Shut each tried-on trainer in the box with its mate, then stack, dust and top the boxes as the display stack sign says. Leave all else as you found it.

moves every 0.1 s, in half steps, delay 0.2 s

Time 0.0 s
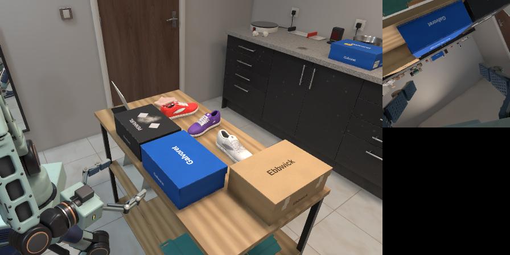C532 R454641403558510581422475558138e396551372

hold
R500496500
R500488500e500488500
R500478500e501476498
R500466500e502466497
R500458500e499458502
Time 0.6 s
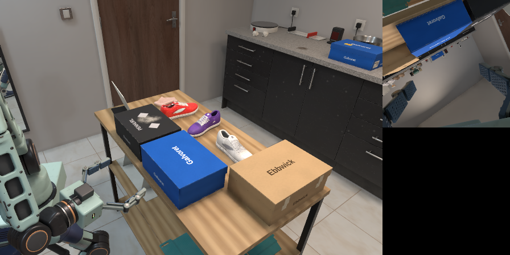C532 R454638403558510581422475558138e396549372

R500448500e494452508
R500450500e495454507
R500454500e498456503
R500458500e500458500
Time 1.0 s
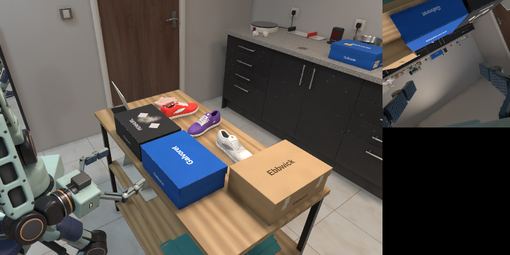C532 R454627403558510581422475558138e395539374

R500458500e500458500
R500460500e502460497
R500462500e502460497
R500458500e501458498
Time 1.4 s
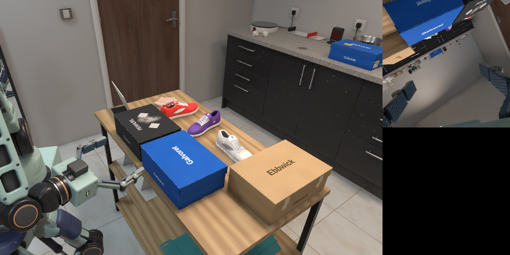C532 R454618403558510581422475558138e395530374

R500458500e500458500
R500460500e500460500
R500460500e500460500
R500462500e501460498
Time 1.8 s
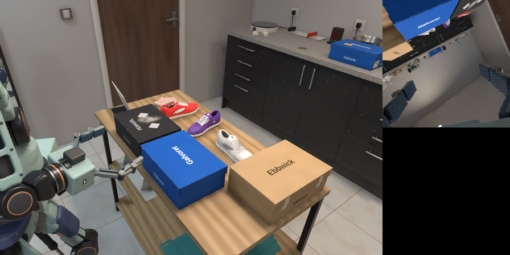C532 R454608403558510581422475558138e395521374

R500460500e501460498
R500460500e501460498
R500460500e501460498
R500462500e502462497
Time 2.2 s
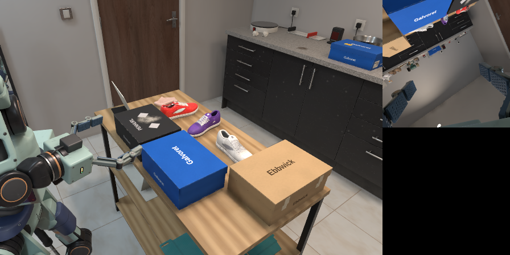C532 R454599403558510581422475558138e395512374

R500468500e506464492
R500478500e506474487
hold
hold
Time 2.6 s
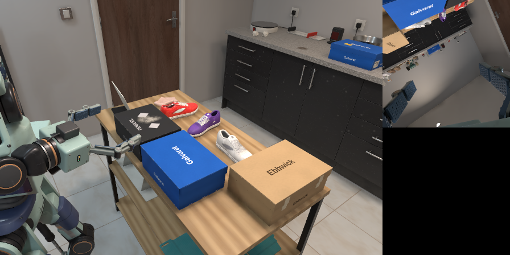C532 R454593403558510581422475558138e396504372

hold
hold
hold
R515482532496484481500
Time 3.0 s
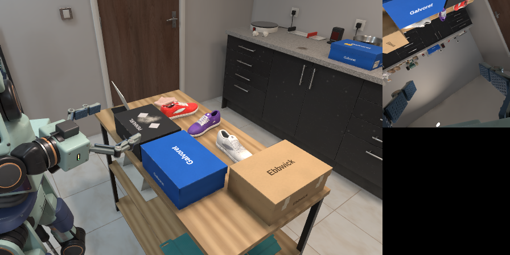C532 R454593403558510581422475558138e396504372

R530468566493470461500
R536464585491464453500
R531464589492462451500
R523466591496462449500
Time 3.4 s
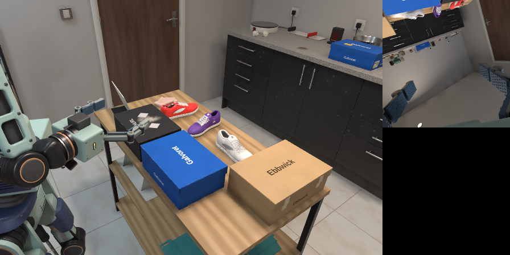C532 R460588414543502590410497543138e402506372

R519470596497464447500
R515474602499464448500
R507478607502464448500
R501486608506464448500
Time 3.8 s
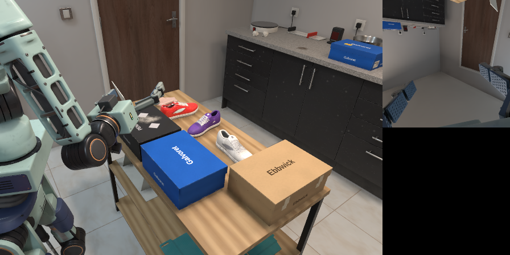C532 R464581435515493599407534516138e412509374

R496494609506464448500
R489502611505464450500
R484510612505464450500
R482524611507462451500
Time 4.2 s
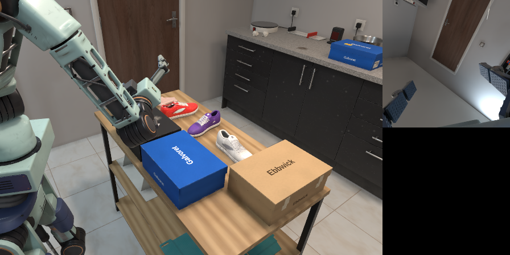C532 R462580462479489597429571492138e426515379

R479536609507462451500
R478550603504462452500
R477562593501460452500
R486576580498460453500
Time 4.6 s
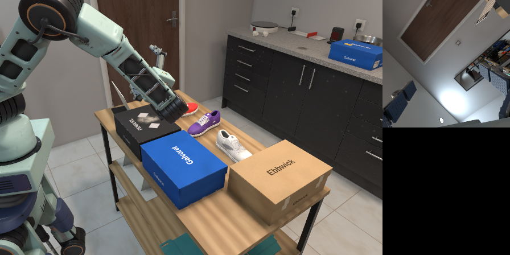C532 R458589484448498585464591480138e441525389

R494588569496458453500
R503596548492458456500
R516602530489456456500
R530602509488456458500
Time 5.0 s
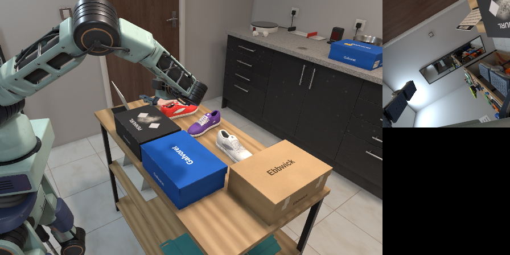C532 R457608497426522564505596472138e453538406

R544600492487454459500
R558586472490454462500
R569570455494452459500
R576546443498452457500
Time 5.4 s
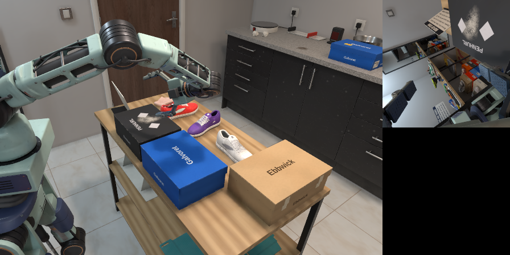C532 R466627496419546537538588473138e458554424

R581524439501454457500
R578508442501456452500
R572500452501458452500
R567494459500458451500
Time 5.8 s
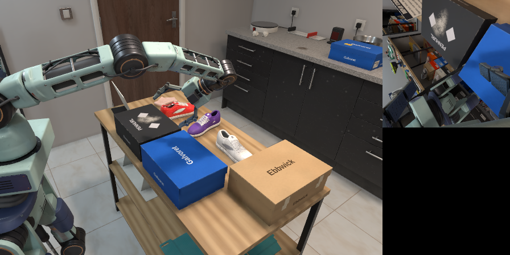C532 R482634484431571511571570492138e458560433

R561494464498460453500
R548494472498468460500
R534494482498476472500
R517496492499488484500
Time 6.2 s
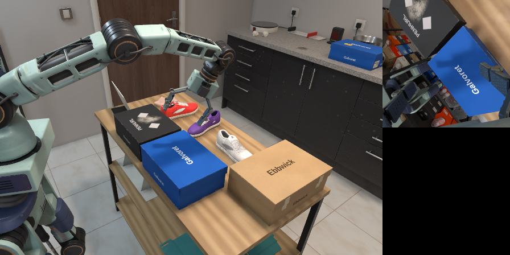C532 R495633476457590494589543516138e453548434

hold
R501500498500500500500
hold
hold
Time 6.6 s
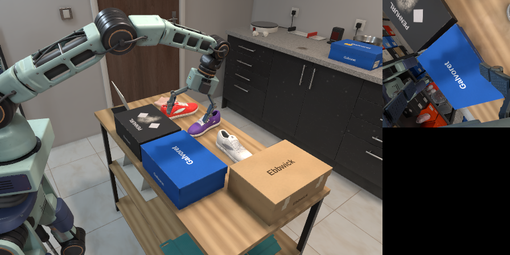C532 R497633475463593492590537521138e452545434

B500500501
B500502509
B500505524
R499500502 B501509542
